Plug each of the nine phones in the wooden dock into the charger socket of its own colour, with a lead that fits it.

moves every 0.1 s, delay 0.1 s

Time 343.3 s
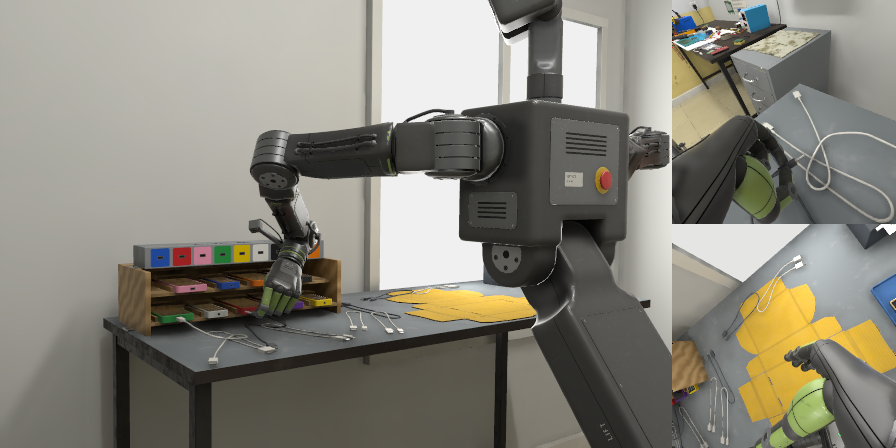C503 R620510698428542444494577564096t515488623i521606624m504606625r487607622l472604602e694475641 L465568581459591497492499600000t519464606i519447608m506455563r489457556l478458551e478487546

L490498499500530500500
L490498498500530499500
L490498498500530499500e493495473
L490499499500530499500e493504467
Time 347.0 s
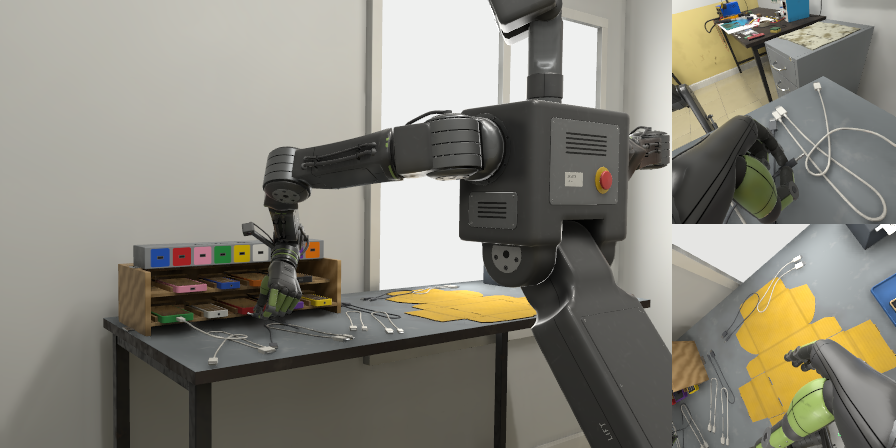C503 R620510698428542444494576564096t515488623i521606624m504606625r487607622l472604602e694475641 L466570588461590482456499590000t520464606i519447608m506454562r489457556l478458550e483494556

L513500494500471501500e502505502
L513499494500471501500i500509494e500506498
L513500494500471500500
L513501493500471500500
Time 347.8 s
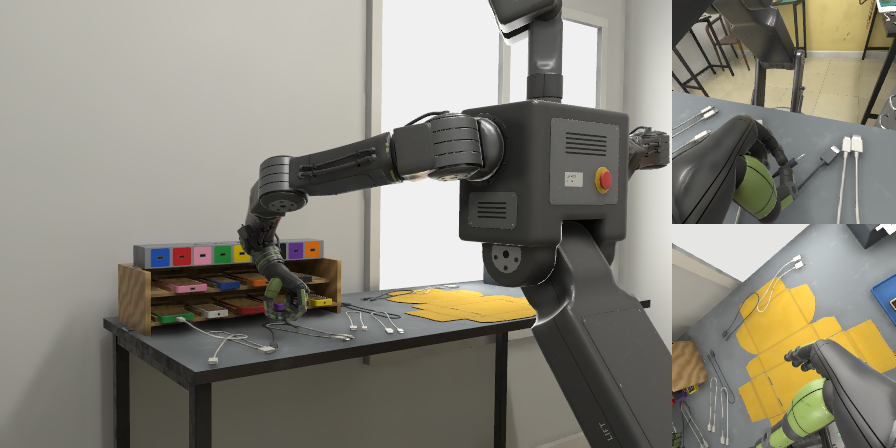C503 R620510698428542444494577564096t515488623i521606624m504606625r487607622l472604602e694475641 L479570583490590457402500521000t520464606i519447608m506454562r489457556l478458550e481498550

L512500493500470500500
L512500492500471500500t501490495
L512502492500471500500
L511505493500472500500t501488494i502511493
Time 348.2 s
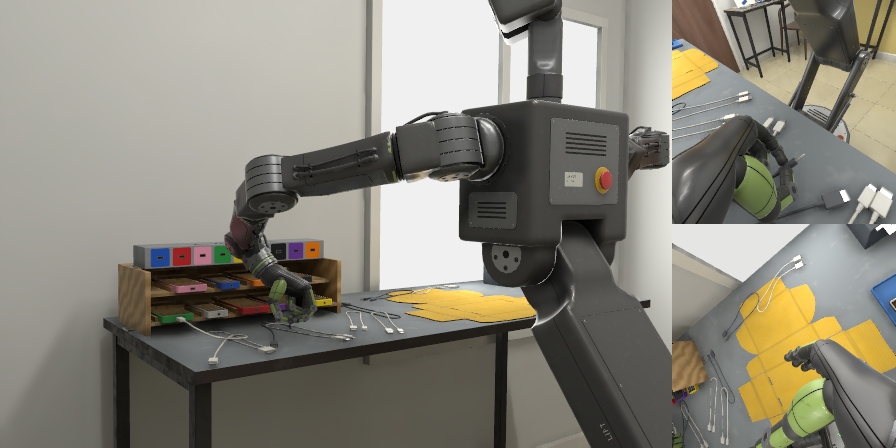C503 R620510698428542444494577564096t515488623i521606624m504606625r487607622l472604602e694475641 L485570580510589456403500476000t520464606i519447608m506454562r489457556l478458550e476499537

L508508494500476500500t501490495i502509494
L506510495500482499500t501491495
L504512497500490499500t501491496
L502513498501497500500
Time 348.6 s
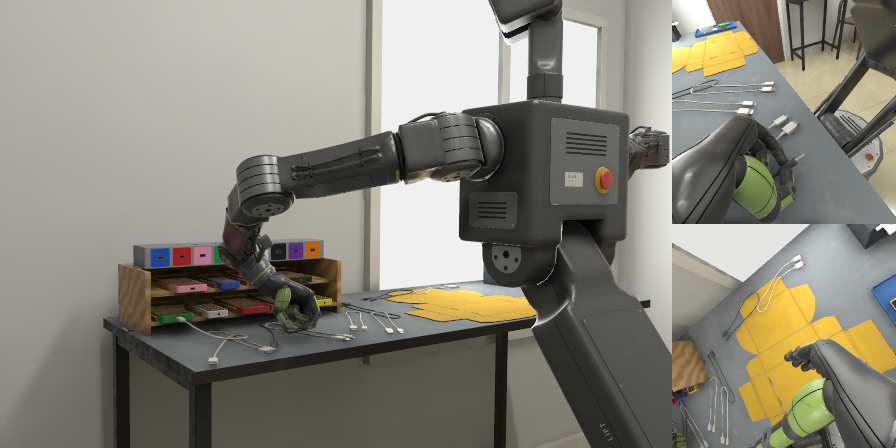C503 R620510698428542444495577564096t515488623i521606624m504606625r487607622l472604602e694475641 L489574578524589461415500447000t520464606i519447608m506454562r489457556l478458550e475500524

L500511499
L500508499
L500504499
Lt500490495
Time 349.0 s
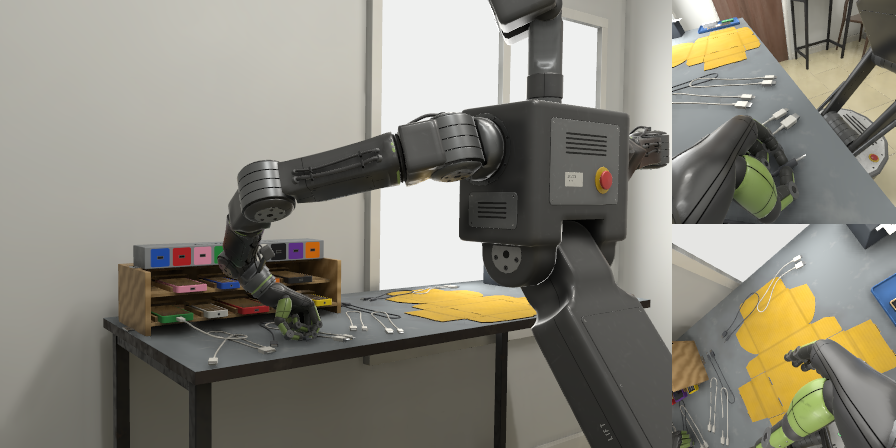C503 R620510698428542444495577564096t515488623i521606624m504606625r487607622l472604602e694475641 L489579578525589462416500446000t520464606i519447608m506454562r489457556l478458550e475502524

Lt500488494i502511492
Lt501486493i503513491
Lt500489494i502511493
Lt500496499i500504498
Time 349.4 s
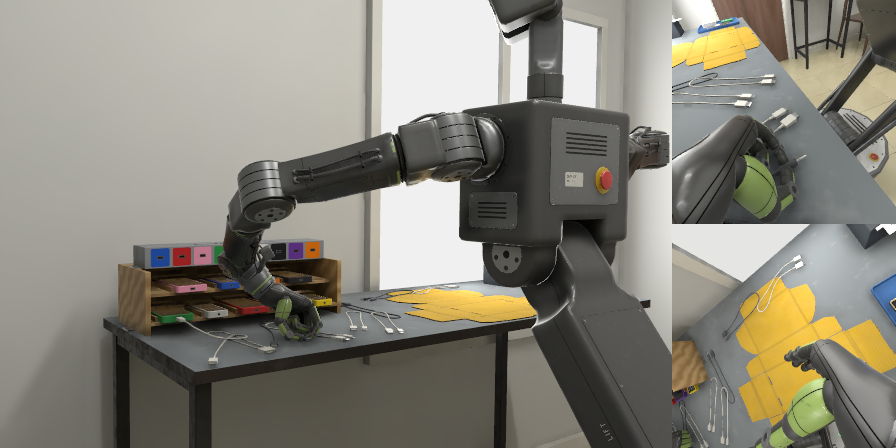C503 R620510698428542444495577564096t515488623i521606624m504606625r487607622l472604602e694475641 L489579578524589462416500446000t520464606i519447608m506454562r489457556l478458550e475502524

Lt500501500i500499500
Lt500504500i500497500
Lt500505500i499495500
Lt498510501i498488499m500501505r500502503l500502504
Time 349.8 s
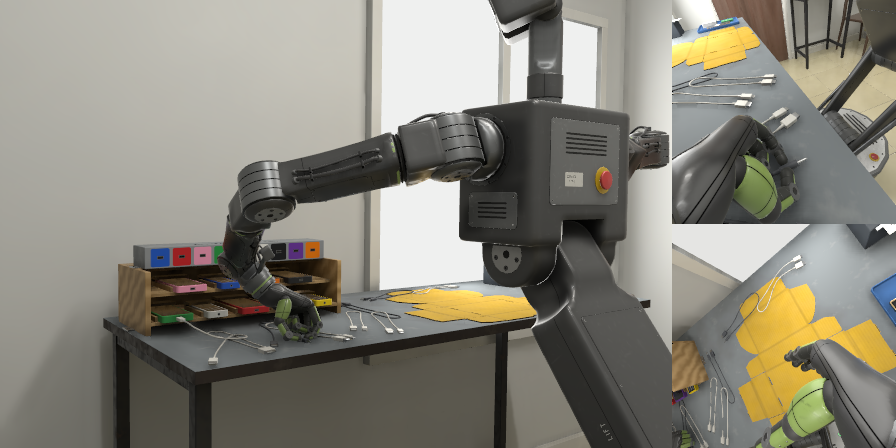C503 R620510698428542444495577564096t515488623i521606624m504606625r487607622l472604602e694475641 L489579578524589462416500446003t520468606i519444608m506454562r489457556l478458550e475502525

Lt498505500m500501506r501503504l500501503
Lt498501499i499491499m500502508r500502507l501502505
L501499499t499497500i500498500m500501507r500501505l501501502
L501496499t499498500i500501500r500501503l500500502
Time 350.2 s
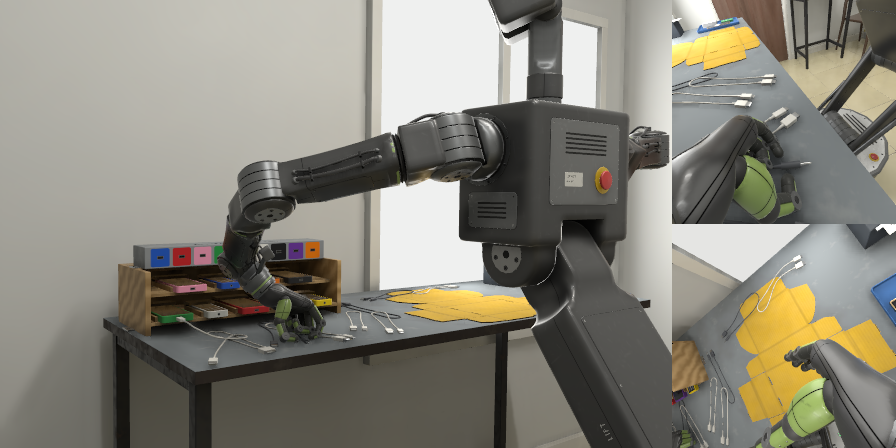C503 R620510698428542444495577564096t515488623i521606624m504606625r487607622l472604602e694475641 L489579578525589462416500446012t518472606i517433607m506456570r490460562l478460555e475502525

L500491500m500500503r500500502l500500502
L497487503i500502500r500500502
L495486506
L493486510r500500502l500500502
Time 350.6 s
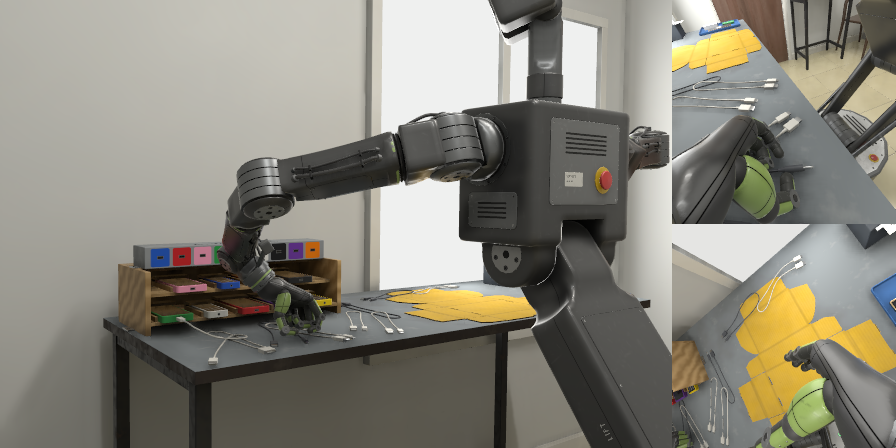C503 R620510698428542444495577564096t515488623i521606624m504606625r487607622l472604602e694475641 L488575579524589462416500446010t517471606i518435607m506457574r490460565l478460557e475501524

L492487512
L495492507
Ll501500501
L500499499
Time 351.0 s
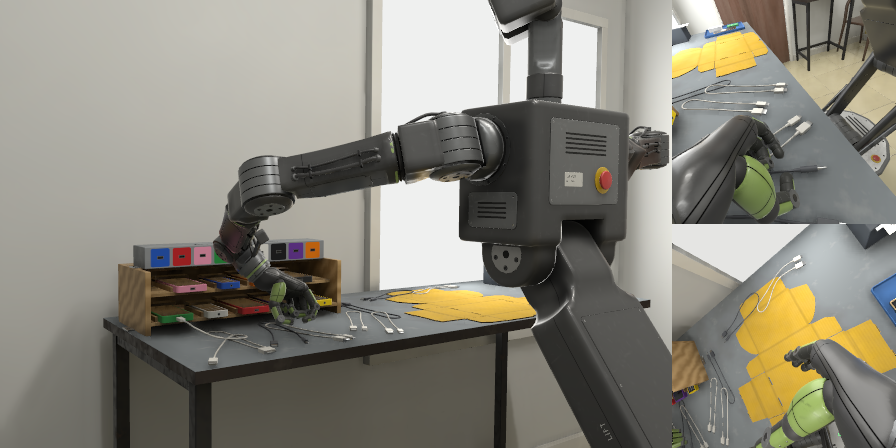C503 R620510698428542444495577564096t515488623i521606624m504606625r487607622l472604602e694475641 L486571583525589462416500446010t517471606i518435607m507457574r490460566l478460559e475499528

Ll501501501
L500500498500501500500
L504503494500506500500
L507507489500512500500
L509510486500516500500
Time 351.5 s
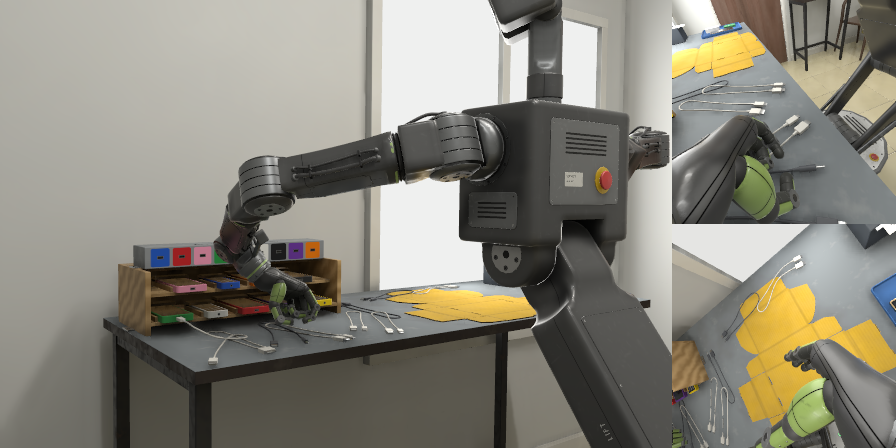C503 R620510698428542444495577564096t515488623i521606624m504606625r487607622l472604602e694475641 L486571582523589461414500449010t517471606i518435607m507457574r490460566l479461560e475500528

L509511486500516500500
L506512490500511500500
L503512494500505500500
L501510497
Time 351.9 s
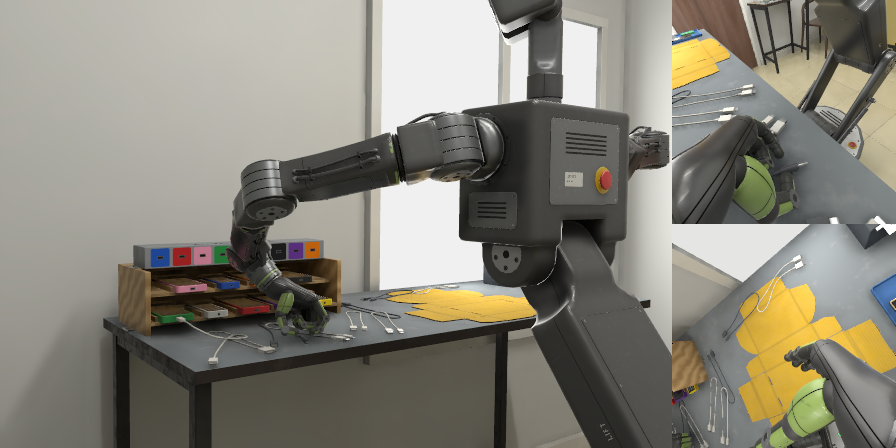C503 R620510698428542444495577564096t515488623i521606624m504606625r487607622l472604602e694475641 L489577577514589457405500468010t517471606i518435607m507457574r490460566l479461560e476502530

L500507499
L500504499
Li500500501
hold
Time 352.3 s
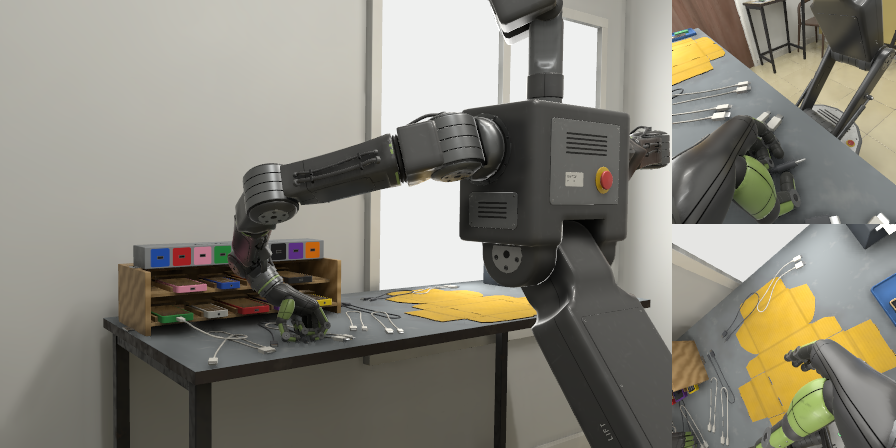C503 R620510698428542444494577564096t515488623i521606624m504606625r487607622l472604602e694474641 L490579577514589457405500470009t518471606i518436607m507457574r490460566l479461560e476503531

L500504498
hold
L500503498
L500502498t499495500i500504501
L500501498
Li500504500
Li500505500
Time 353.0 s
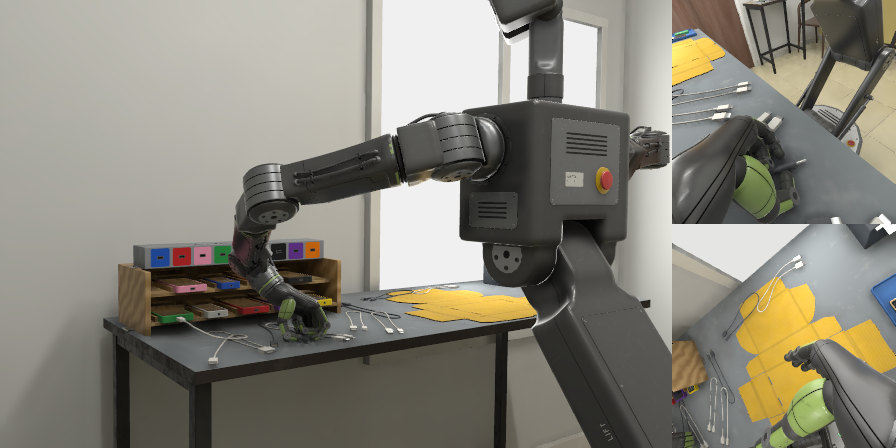C503 R620510698428542444495577564096t515488623i521606624m504606625r487607622l472604602e694474641 L490579577514589457405500470005t518467606i518438608m506457574r490460566l479461560e476503531

hold
Lt500498500i501504500
Lt500503500i501504500
Li501504501
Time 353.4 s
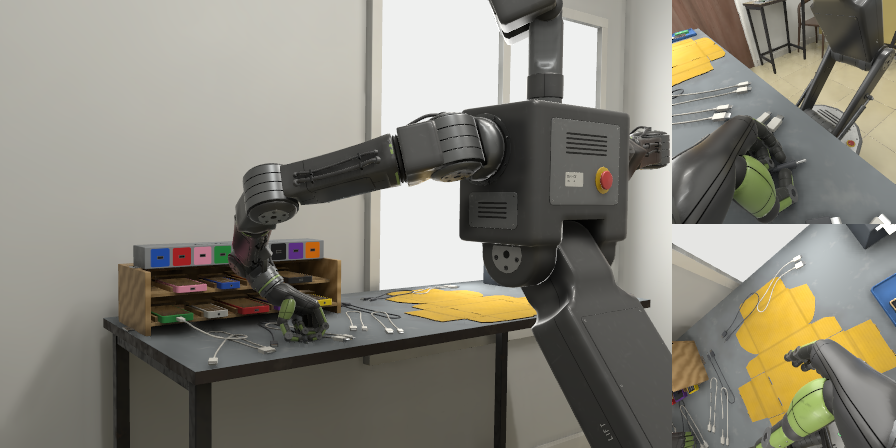C503 R620510698428542444495577564096t515488623i521606624m504606625r487607622l472604602e694475641 L490579577514589457405500470001t518466606i518442607m507457574r490460566l479461560e476503531

Li500504501
Li500504500
Lt500498500i500501499l500500499
Lt501493498i501505497m500500498r500500497l500500498
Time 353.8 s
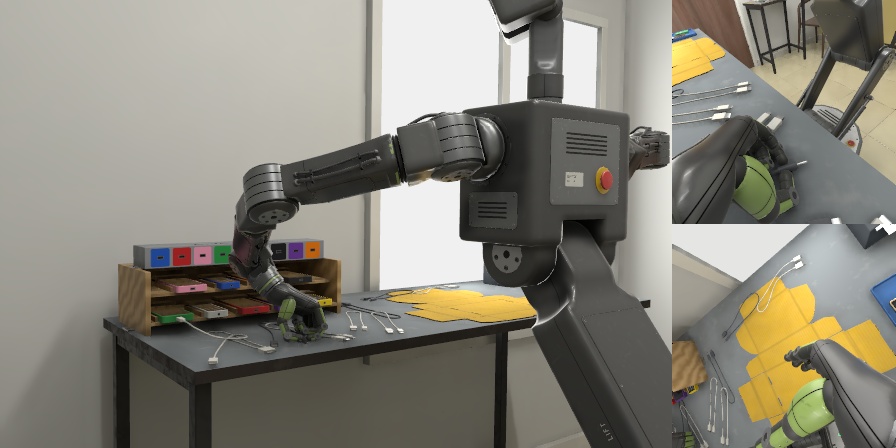C503 R620510698428542444494577564096t515488623i521606624m504606625r487607622l472604602e694475641 L490579577514589457405500470002t518468606i519447608m507457574r490460566l479461560e476503531

Lt501489496i502508495m500500497l501500497
Li501509495m500500497r500500497
L500500498t500490496i500511494m500500497r500500497l501499497
L500497498t501489495i496510494m500500497r500500497
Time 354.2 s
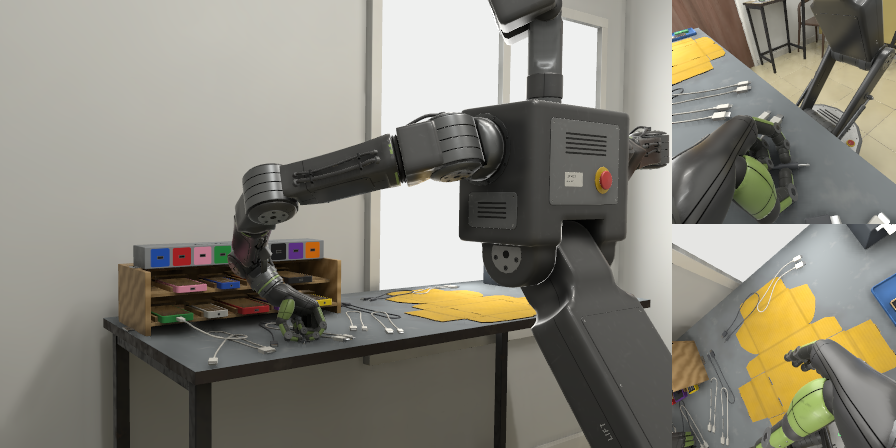C503 R620510698428542444494577564096t515488623i521606624m504606625r487607622l472604602e694475641 L490579577514589457405500470000t518465606i526447608m507457571r490460563l479461557e476503531

L500494499m500500497r500500497l500500498
L499490499t502491496m500500497r500500497l500500498
L500487499t501494497i501507496m500500497l500500498
L500484499t501495498i501505497m500500497r500499497l500499498
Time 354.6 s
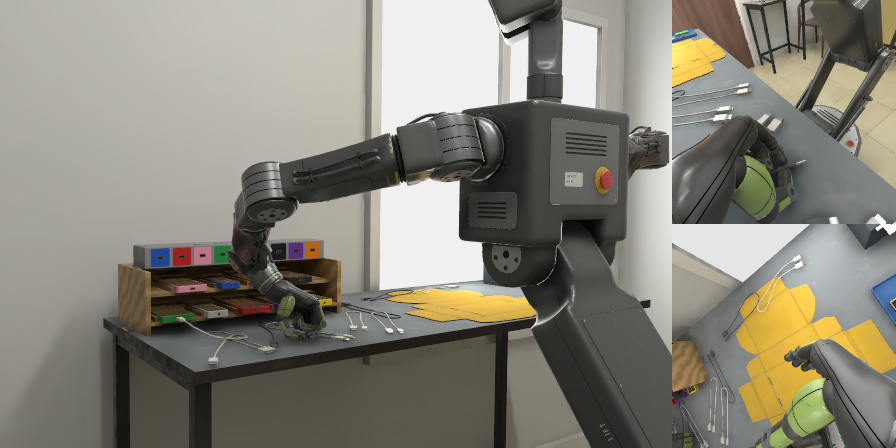C503 R620510698428542444495577564096t515488623i521606624m504606625r487607622l472604602e694475641 L490577577514589457405500470000t517465606i519447609m507456567r490461560l479461554e476502530

L500484499m500500497l500499498
L500490499m500499498
L500496499m500499498r500499499l500499499
hold
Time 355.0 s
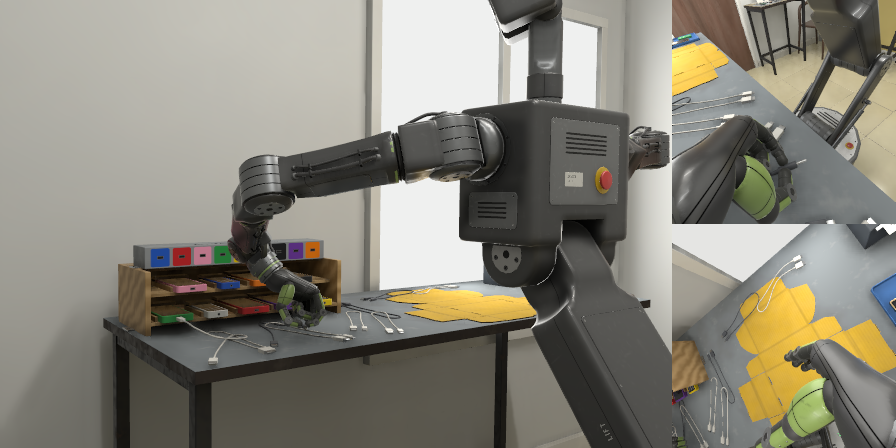C503 R620510698428542444494577564096t515488623i521606624m504606625r487607622l472604602e694475641 L490571577514589457405500469000t517465606i519447609m507456564r490460557l479459552e475499528

hold
Lr499499499
hold
L497498499t501494497i502507496r500498499
L488496501t501491496i502509494
L481494503500503500500
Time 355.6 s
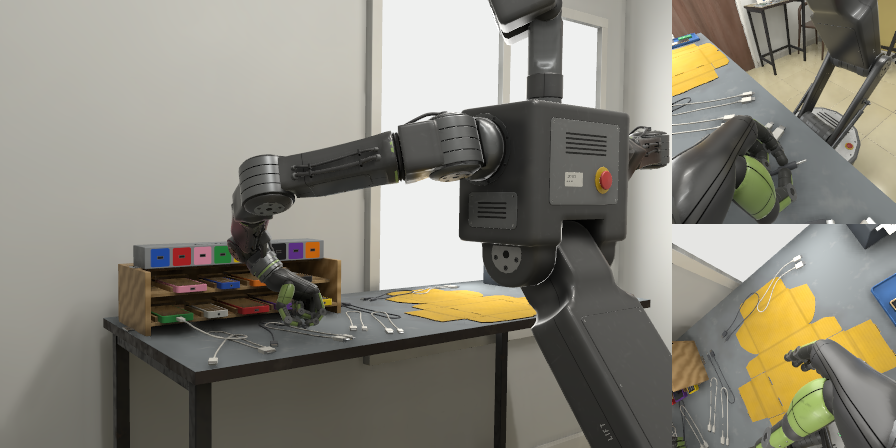C503 R620510698428542444495577564096t515488623i521606624m504606625r487607622l472604602e694475641 L489571577514589457405500469000t517465606i519447609m507455563r490458556l478459551e475499529

L483495503500508500500t501490495i500510493
L488497502500515500500
L491498501500522500500
L492498501500526500500t502490495i499510493
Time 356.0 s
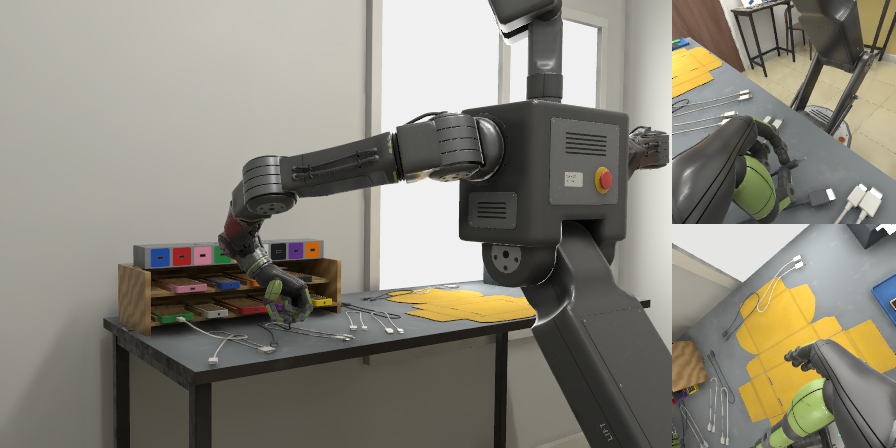C503 R620510698428542444495577564096t515488623i521606624m504606625r487607622l472604602e694475641 L482569578508589456402500482000t517465606i522447609m507455563r490457556l478459551e476499535

L492498500500528500500
L492498500500529500500
L492498501500529500500
L492498500500528500500t503490495
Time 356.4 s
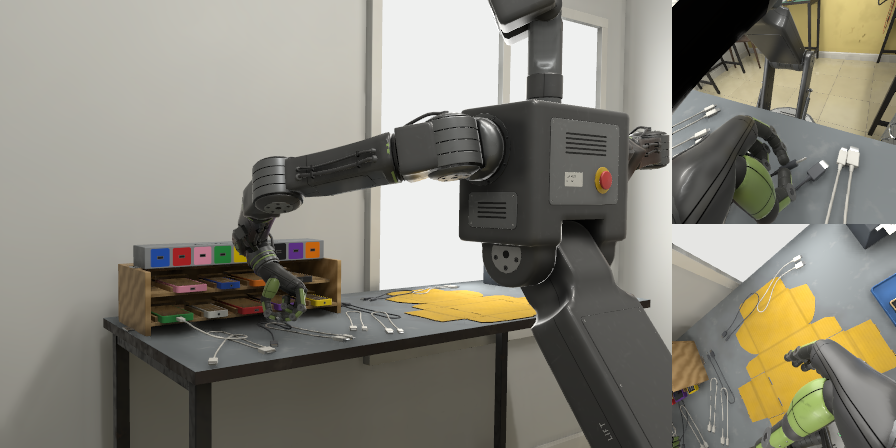C503 R620510698428542444495577564096t515488623i521606624m504606625r487607622l472604602e694475641 L478569579490589456403500523000t517465606i521447609m507455563r490457556l478459551e479499545

L492498499500528501500e503490512
L492499499501529501500e502484512
L492498500501529500500
L492498499500528499500
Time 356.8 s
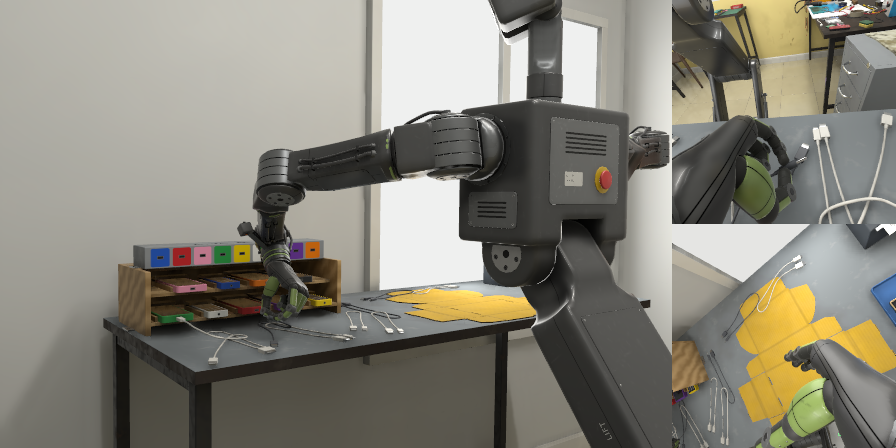C503 R620510698428542444494577564096t515488623i521606624m504606625r487607622l472604602e694474641 L473569580469590468426499567000t517465606i521447609m507455563r490457556l478459551e480493550

L491499499500528500500
L491499499500529500500
L491498499500529500500
L491498498500528500500
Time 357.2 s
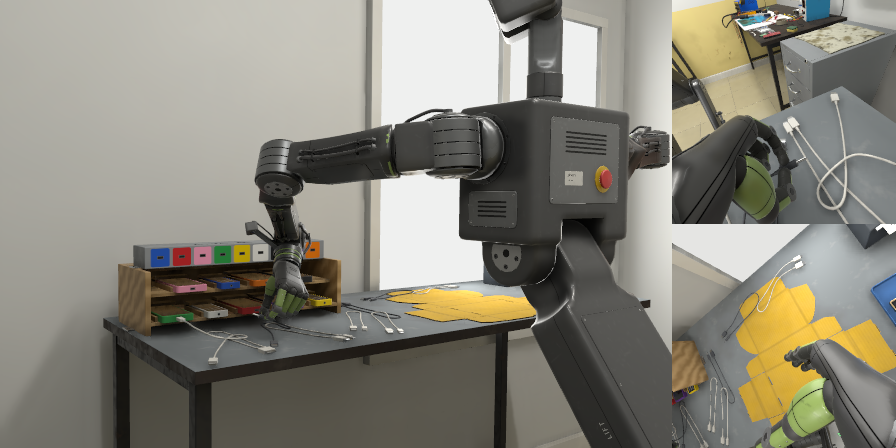C503 R620510698428542444495577564096t515488623i521606624m504606625r487607622l472604602e694474641 L469569580460590482457499590000t517465606i521447609m507455563r490457556l478459551e480491550

L491498498500528500500
L490498498500528499500
L490498499500528499500
L490499499500529500500
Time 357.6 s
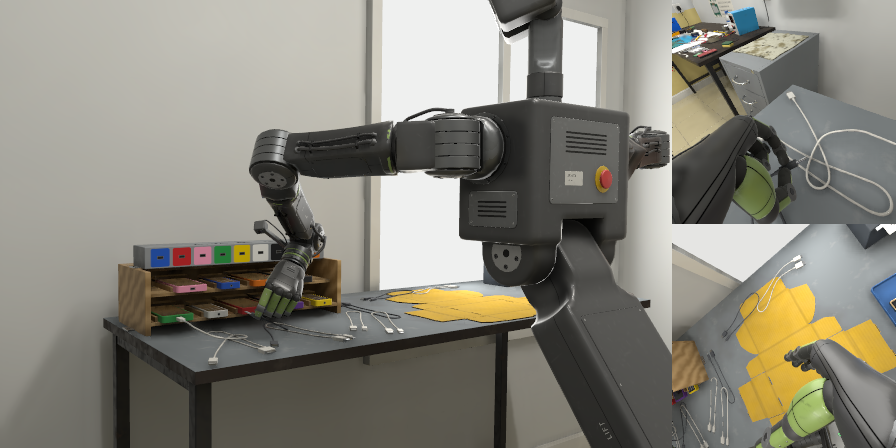C503 R620510698428542444494577564096t515488623i521606624m504606625r487607622l472604602e694474641 L465568581456590501499499600000t517465606i521447609m507455563r490457556l478459551e478486545

L490499498500529500500
L490499498500528499500
L489498499500528499500e493499471
Re499502501 L489499499500528500500e494507464
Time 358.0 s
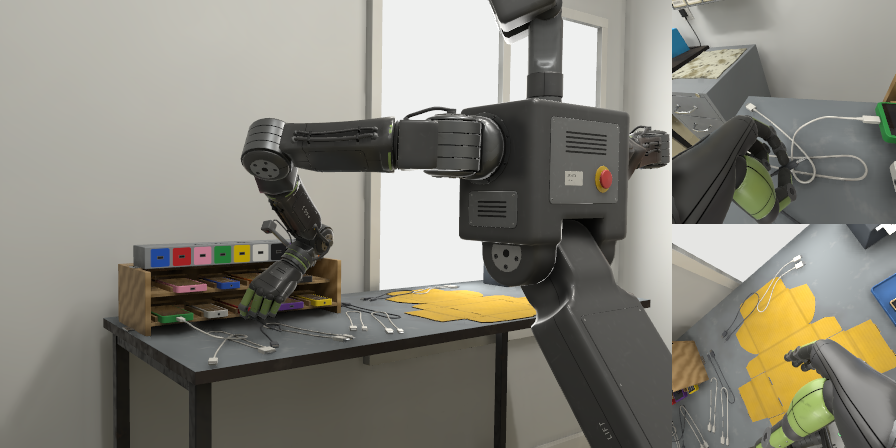C503 R620510698428542444494577564096t515488623i521606624m504606625r487607622l472604602e694475641 L460568582463590521547499588000t517465606i521447609m507455563r490457556l478459551e474483534

L488499501500528500500t504489495i501512492e495504464
L486500506501526499500t504488494i501513491e498502472
L484505512500518500500t504490495i501511493m500499500l500499499e499505486
L483507518500510500500t503487494i502512492
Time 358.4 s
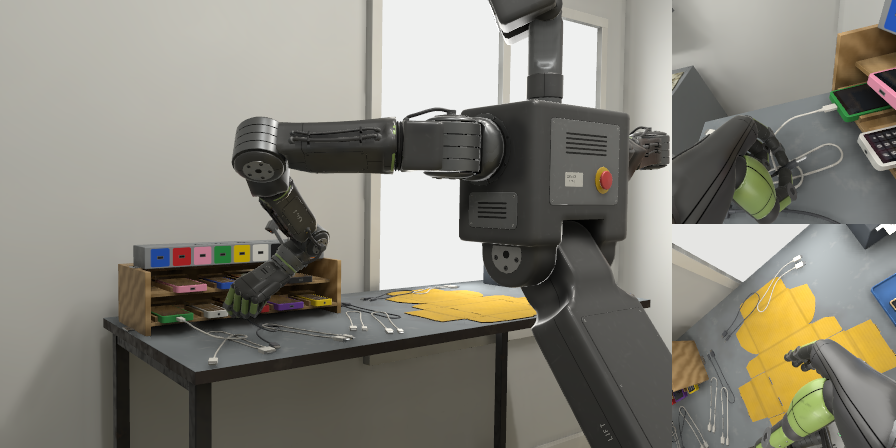C503 R620510698428542444495577564096t515488623i521606624m504606625r487607622l472604602e694475641 L455568583473590534576498565000t518465606i519447609m507455563r490457556l478459551e473484523

L484507520t502489494i502510493
L487505518501501500500t502487494i502512492
L490505514t503490495i502510493
L492503510
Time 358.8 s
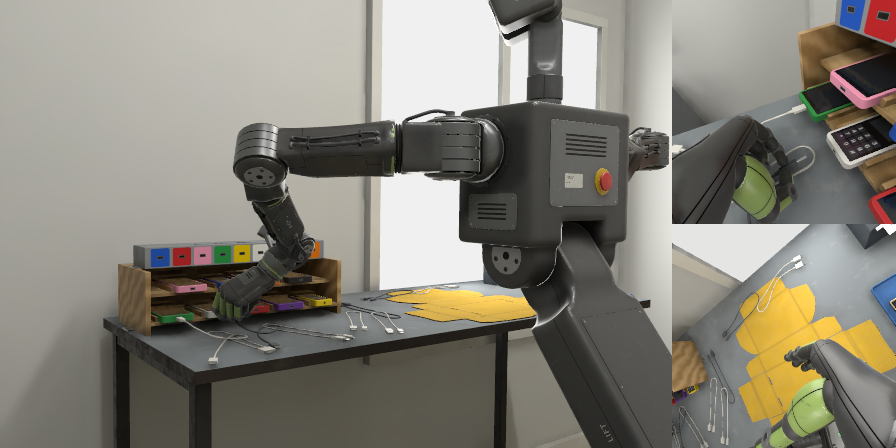C503 R620510698428542444495577564096t515488623i521606624m504606625r487607622l472604602e694475641 L449571592477590536582498558000t518465606i519447609m507455563r490457556l478458550e473487527

L496501504t502490495i502509494
L499500500
hold
hold
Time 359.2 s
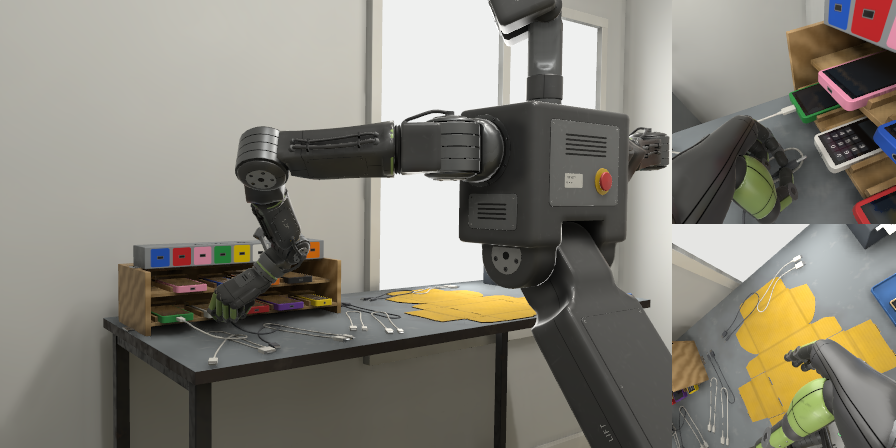C503 R620510698428542444495577564096t515488623i521606624m504606625r487607622l472604602e694475641 L446572595477590537582498558000t519465607i519447609m507455563r490457556l478458550e474488530

L498498502497502498500
L497497504493504496500
L497497504493504495500
L497497504495503496500
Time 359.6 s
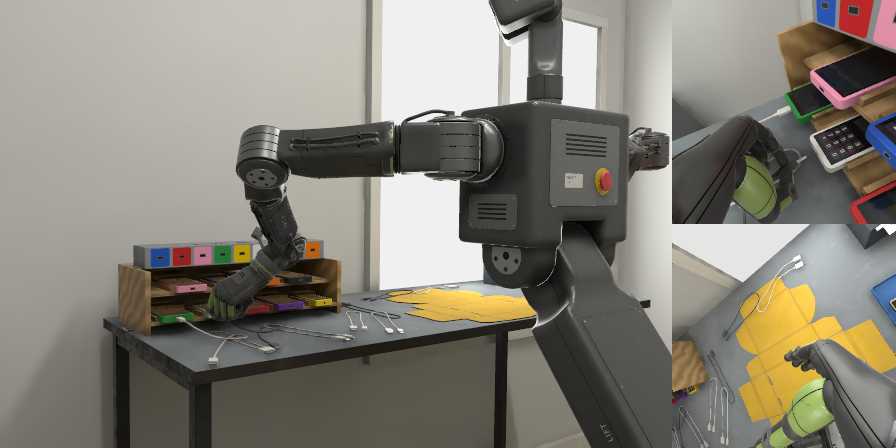C503 R620510698428542444495577564096t515488623i521606624m504606625r487607622l472604602e694475641 L446572596482593531584498555000t519465607i519447609m507455563r490457556l478458550e474487531

L497497504495503497500
L498498502496503497500
L499499501498502498500
hold
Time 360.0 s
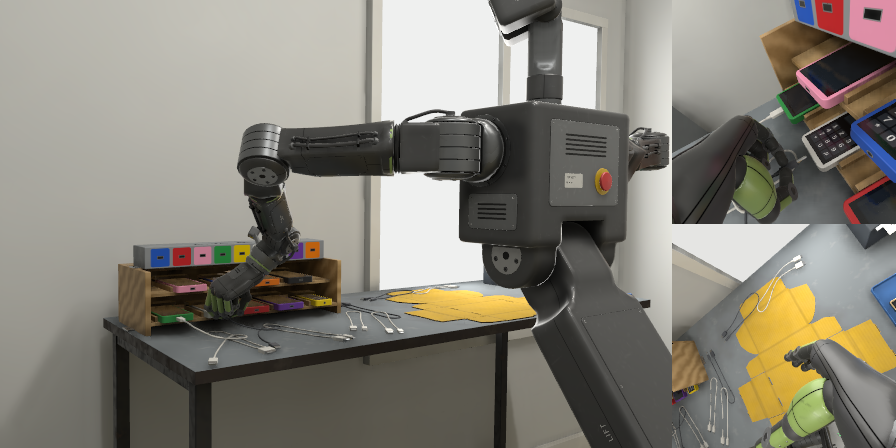C503 R620510698428542444495577564096t515488623i521606624m504606625r487607622l472604602e694475641 L445572598488596526586497551000t519465607i519447609m507455563r490457556l478458550e474486533

L500499499
hold
L500499498499500500500
L499499499497499498500
L498499501495498497500
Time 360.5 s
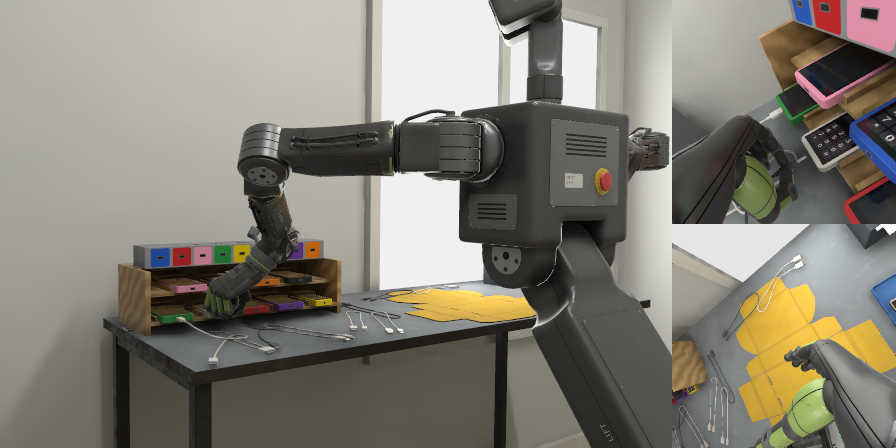C503 R620510698428542444494577564096t515488623i521606624m504606625r487607622l472604602e694475641 L445571598489597523586497551000t519465607i519447609m507455563r490457556l478458550e474486534

L498499502
L499499501499499499500
L499499501
L498499501
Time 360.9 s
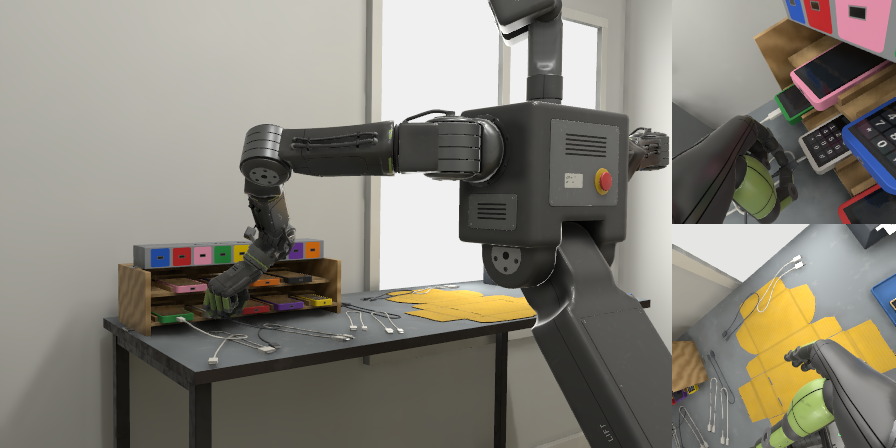C503 R620510698428542444495577564096t515488623i521606624m504606625r487607622l472604602e694475641 L444571599491597520585497553000t519465607i519447609m507455563r490457556l478458550e475486536

L498499501
hold
L499499500
hold
Lt501489494i502510493
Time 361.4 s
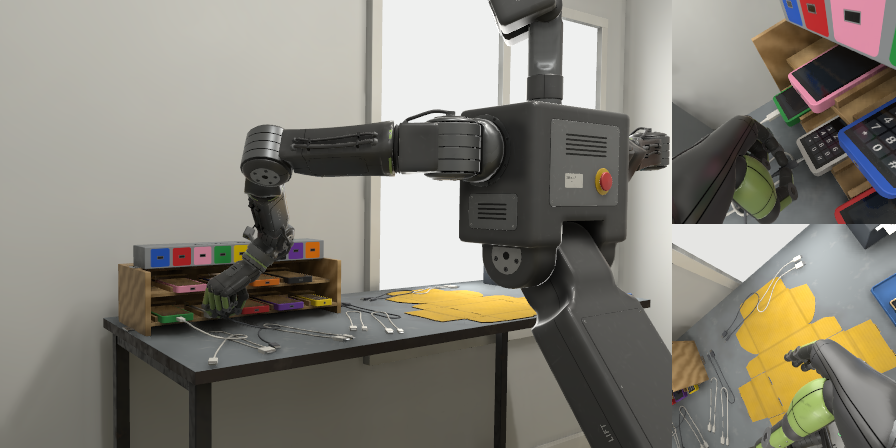C503 R620510698428542444494577564096t515488623i521606624m504606625r487607622l472604602e694475641 L444571599491597520585497553000t518465607i519447609m507455563r490457556l478458550e475486537

Lt501487493i502512492
Lt502485491i503514490
Lt502486492i502513491
hold
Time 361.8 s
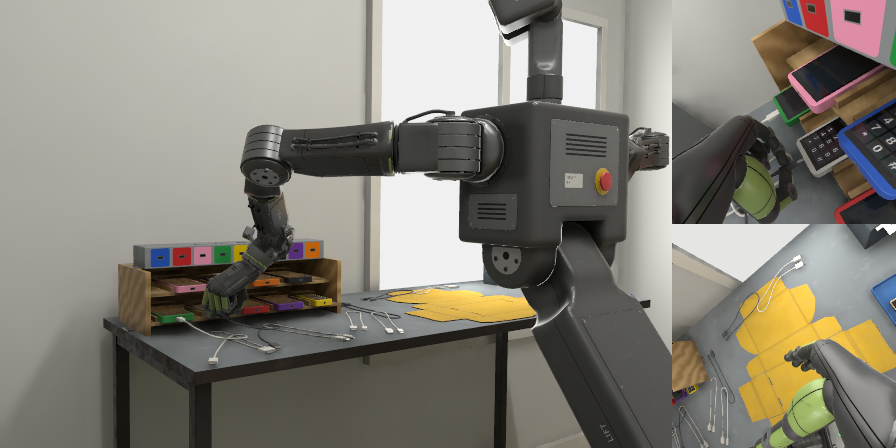C503 R620510698428542444495577564096t515488623i521606624m504606625r487607622l472604602e694475641 L444571599491597520585497553000t518465607i519447609m507455563r490457556l478458550e475486537

Lt502490495i502510494
L499499500
L498499502500499500500
L497499505500493500500t502488494i503511493
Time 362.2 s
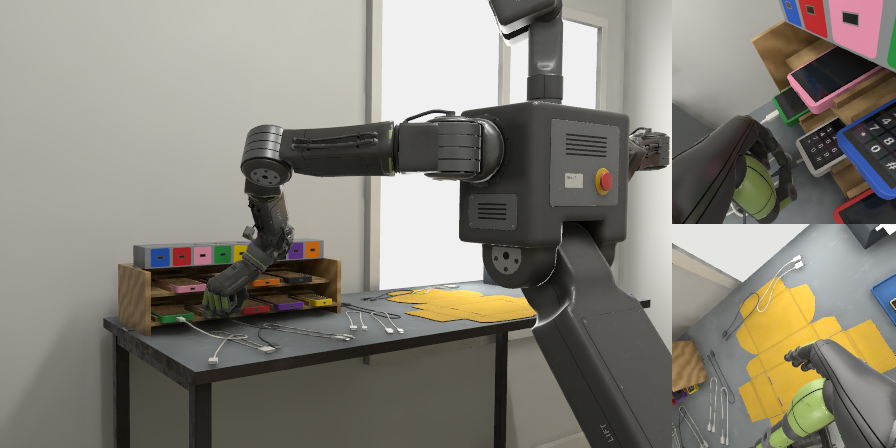C503 R620510698428542444494577564096t515488623i521606624m504606625r487607622l472604602e694475641 L443571600491597520585497553000t518465607i519447609m507455563r490457556l478458550e475486538

L498499506500486500500t502486492i503513491
L499499507500483500500t503484491i504515489
L498499507500482500500t503482489i504516487
L497498508500484501500t504481488i504518485
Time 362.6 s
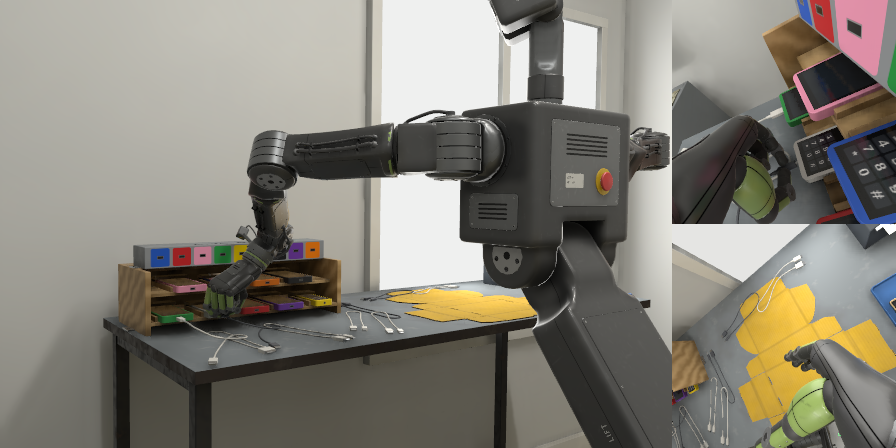C503 R620510698428542444494577564096t515488623i521606624m504606625r487607622l472604602e694475641 L443571601487598517572497569000t516464606i519447609m507455563r490457556l478458550e477488544

L497498509501487501500t505480487i505520484
L498498507501491500500t506481488
Li504519485
hold
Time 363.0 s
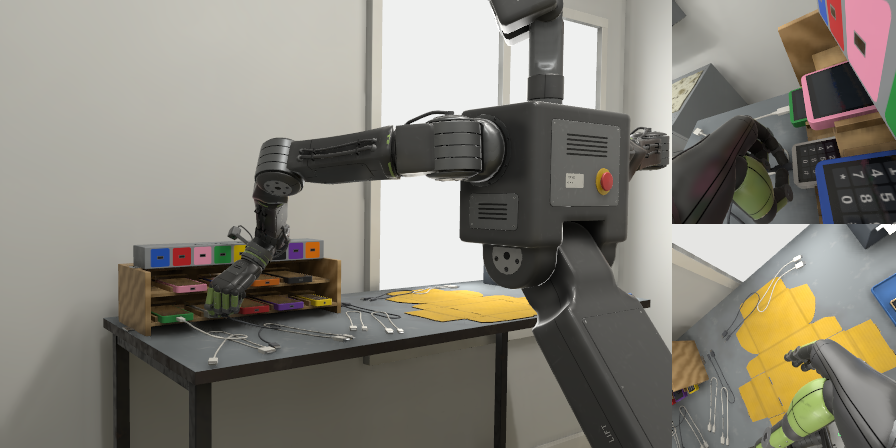C503 R620510698428542444494576564096t515488623i521606624m504606625r487607622l472604602e694475642 L443572603484598515560498580000t514464606i519447609m507455563r490457556l478458550e480491550

L498498505
hold
hold
L499498501501509500500
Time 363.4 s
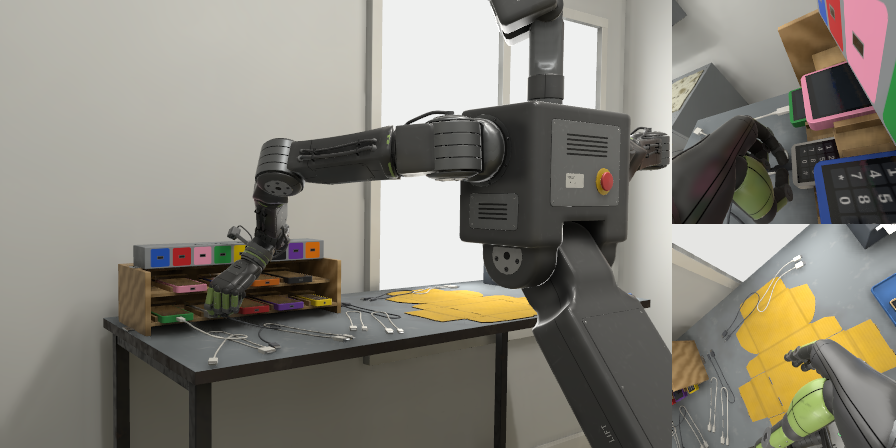C503 R620510698428542444494576564096t515488623i521606624m504606625r487607622l472604602e694475642 L442572603484598515560498580000t514463606i519447609m507455563r490457556l478458550e480491551

L500498498501517500500
L500498496500519500500t508481487
L500498496500518500500t505485491i503515490
L500498497500511500500t501494497i501505497
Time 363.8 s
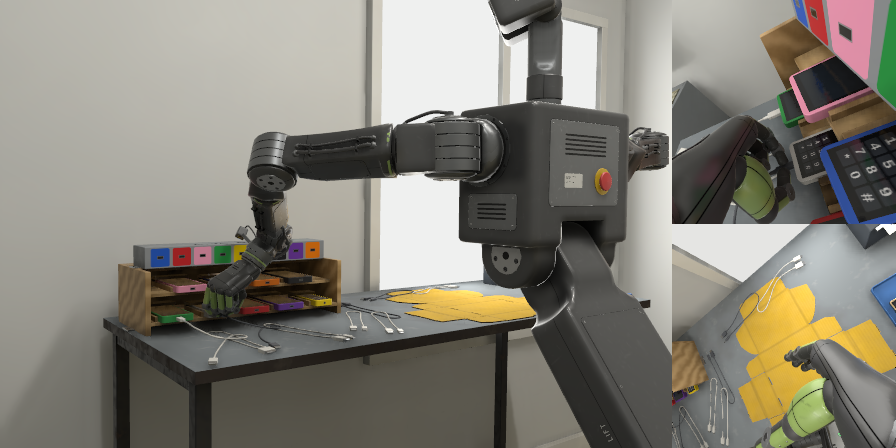C503 R620510698428542444495577564096t515488623i521606624m504606625r487607622l472604602e694475642 L442571602488598518577498564000t517464606i519447609m507455563r490457556l478458550e477488545

Lt498501500i500499500
Lt498503500i500497500
Lt498506501i499495500
Lt500509500i499488499m500501505r500502504l500502503
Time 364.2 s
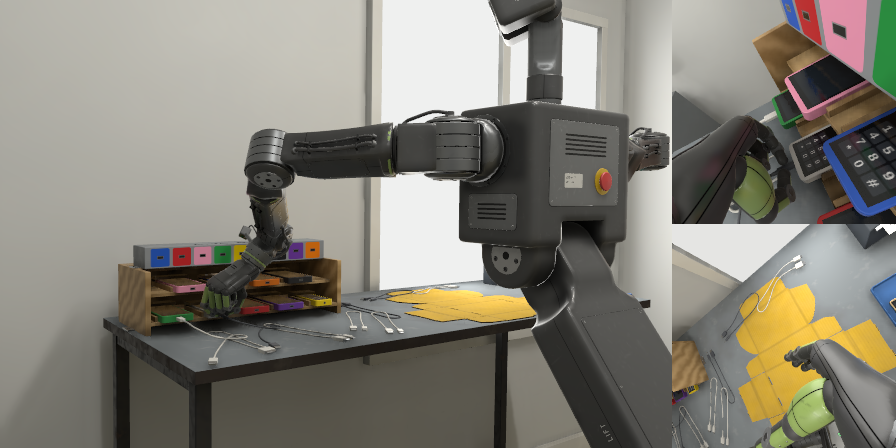C503 R620510698428542444495577564096t515488623i521606624m504606625r487607622l472604602e694475641 L442571602489597519580498559001t515466606i519445609m507455563r490457556l478458550e476487542

Lt502505500i499491499m500502507r500501504
Lt502500499i499495499m500502507r500502507l500501504
L500499498m500500506r500500504l501501503
L501495496500502500500t501498500i500501500m500500505r499500503l501502504
